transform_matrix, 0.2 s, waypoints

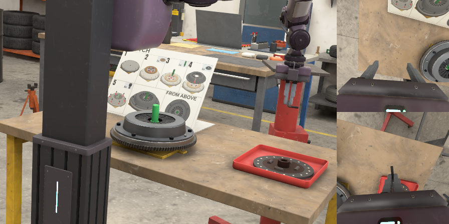R 546 -404 970, 0 0 -100, 20 -98 0, 6. L 354 281 1014, 0 0 -100, 0 -100 0, 80. Base. Camera -1082 -657 1296, 89 38 -24, 41 -91 9
right matrix: 0.981 0.196 0.005 0.546 0.196 -0.981 0.002 -0.404 0.005 -0.001 -1.000 0.970; gripper: 0.006
left matrix: 1.000 -0.003 0.002 0.354 -0.003 -1.000 -0.002 0.281 0.002 0.002 -1.000 1.014; gripper: 0.080
base: 0.000 0.000 0.000

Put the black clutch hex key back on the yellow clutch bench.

right matrix: 0.981 0.196 0.003 0.548 0.196 -0.981 0.002 -0.404 0.003 -0.001 -1.000 0.968; gripper: 0.000
left matrix: 1.000 -0.003 0.000 0.357 -0.003 -1.000 -0.001 0.281 0.000 0.001 -1.000 1.013
base: -0.001 0.000 0.000
